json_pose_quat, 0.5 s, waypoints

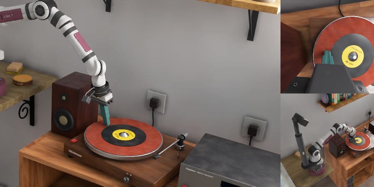R 213 -492 97, 25 -7 -97, -6 -100 6, 0. Camera -972 -1503 882, 75 54 -39, 62 -78 9
{"arm": {"position": [0.213, -0.492, 0.097], "rotation": [0.032, 0.991, -0.027, 0.125], "gripper": 0.000}}

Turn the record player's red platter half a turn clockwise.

{"arm": {"position": [0.295, -0.537, 0.093], "rotation": [0.064, 0.982, -0.025, 0.178]}}
